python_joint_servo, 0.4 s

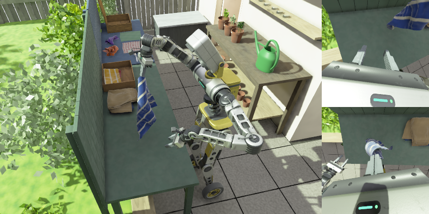R joints 131 9 -90 56 111 -108 44, 484 -48 1364, 24 1 -97, 12 -99 2, 1. L joints 63 86 -70 129 83 -41 8, 424 243 1055, 54 -46 -70, -60 -79 6, 50. Torso joints 481. Base. Camera 710 1070 2112, -21 -72 -66, -95 31 -3
right.servo_j([2.281, 0.157, -1.564, 0.981, 1.931, -1.876, 0.760])
right.gripper.move(0.001)
left.servo_j([1.099, 1.509, -1.214, 2.251, 1.441, -0.707, 0.132])
left.gripper.move(0.050)
torso.move(0.481)
base.move(0.000, 0.000, 0.000)

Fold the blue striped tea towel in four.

right.servo_j([2.265, 0.161, -1.530, 0.983, 1.905, -1.886, 0.522])
right.gripper.move(0.000)
left.servo_j([1.092, 1.511, -1.218, 2.255, 1.430, -0.690, 0.138])
